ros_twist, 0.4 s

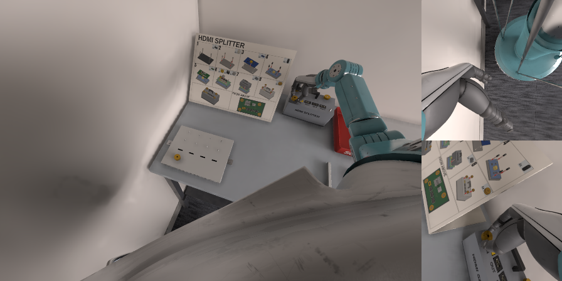R 443 -609 953, 2 1 -100, 98 -17 2, 10, tips 15 29 124, 16 63 126, 7 45 62. L -22 257 644, -71 0 -70, -70 3 71, 96, tips 15 12 123, 21 -106 124, 4 -106 125. Base. Head -26 57. Camera 94 -30 1479, 49 -23 -84, -43 -90 0

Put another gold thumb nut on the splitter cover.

right_twist: {linear: {x: 0.000, y: 0.000, z: -0.001}, angular: {x: 0.00, y: -0.01, z: 0.00}}
right_gripper: {position: 0.016}
right_thumb: {thumb_x: -0.003, thumb_y: -0.033, thumb_z: 0.008}
right_index: {index_x: -0.002, index_y: 0.036, index_z: 0.007}
right_middle: {middle_x: 0.000, middle_y: 0.000, middle_z: 0.000}
left_twist: {linear: {x: 0.000, y: 0.000, z: 0.000}, angular: {x: 0.00, y: 0.00, z: 0.00}}
left_gripper: {position: 0.096}
left_thumb: {thumb_x: 0.000, thumb_y: 0.000, thumb_z: 0.000}
left_index: {index_x: 0.000, index_y: 0.000, index_z: 0.000}
left_middle: {middle_x: 0.000, middle_y: 0.000, middle_z: 0.000}
cmd_vel: {linear: {x: 0.000, y: 0.000}, angular: {z: 0.000}}
head: {pan: 0.00, tilt: 0.00}
